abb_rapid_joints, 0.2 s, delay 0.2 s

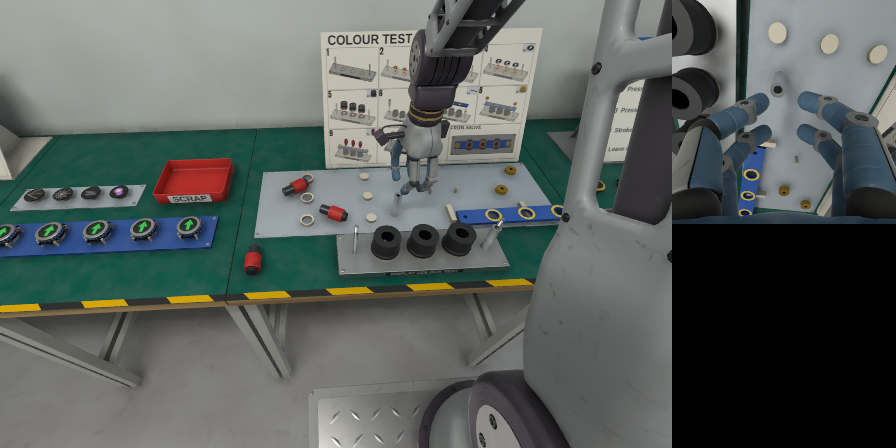R joints 0 26 117 0 37 -12, 771 -4 99, 0 0 -100, 98 19 0, 26, tips 18 -21 147, 18 21 147, -18 21 146, -18 -21 146. Torso joints 384. Base. Head -4 51. Camera 298 185 546, 63 -4 -78, -7 -100 0
MoveAbsJ [0.5,25.6,117.1,-0.1,37.2,-11.6], vmax, fine, tool0;
g_MoveTo 26.4;
Set_thumb [18.2,-21.2,146.6];
Set_index [18.4,21.2,146.9];
Set_middle [-18.4,21.1,146.4];
Set_ring [-18.4,-21.4,146.4];
Set_torso [384.1];
Set_base [0.0,0.0,0.0];
Set_head [-3.8,50.8];

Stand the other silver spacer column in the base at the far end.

MoveAbsJ [0.4,26.9,118.2,-0.1,34.7,-11.6], vmax, fine, tool0;
g_MoveTo 26.3;
Set_thumb [18.2,-21.1,146.6];
Set_index [18.4,21.1,146.8];
Set_middle [-18.4,21.2,146.3];
Set_ring [-18.4,-21.1,146.3];
